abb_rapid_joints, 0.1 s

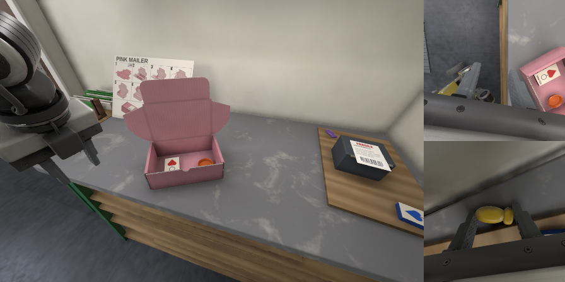R joints 115 109 -118 84 -110 89 -73, 210 -675 815, -15 -18 -97, -78 63 0, 56. L joints 112 49 -92 123 -81 101 -60, 371 193 989, 15 16 -98, 73 -68 0, 44. Torso joints 333. Base. Head -11 39. Camera 124 -17 1217, 76 -15 -63, -20 -98 0
T_ROB_R: MoveAbsJ [115.3,108.6,-118.2,83.9,-110.2,89.2,-72.8], vmax, fine, tool0;
T_ROB_R: g_MoveTo 55.6;
T_ROB_L: MoveAbsJ [111.9,48.5,-91.9,123.0,-80.9,100.8,-59.7], vmax, fine, tool0;
T_ROB_L: g_MoveTo 43.6;
Set_torso [332.5];
Set_base [0.0,0.0,0.0];
Set_head [-11.5,38.9];

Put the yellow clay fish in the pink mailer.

T_ROB_R: MoveAbsJ [115.3,108.6,-118.1,83.9,-110.2,89.2,-72.9], vmax, fine, tool0;
T_ROB_R: g_MoveTo 50.5;
Set_head [-11.4,39.0];
